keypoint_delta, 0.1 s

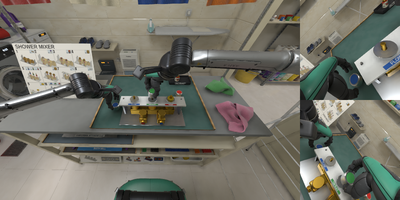R 12 301 323, 0 100 0, -44 0 90, 29, tips 15 24 124, 24 68 125, 6 68 125, -10 43 56, -22 42 51. L -188 395 345, 0 100 -1, -8 -1 -100, 53, tips 15 -13 124, 24 -81 126, 6 -81 125, -10 -40 66, -21 -39 59. Base. Head 1 39. Camera 450, 0 74 68, 100 0 0

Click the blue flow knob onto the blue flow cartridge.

R498512498496501514509501487t503532488i497482494m499483493r500500500l500500500 L500521501501501509499501492t500495500i500505500m500505500r500500500l500500500 B500500500
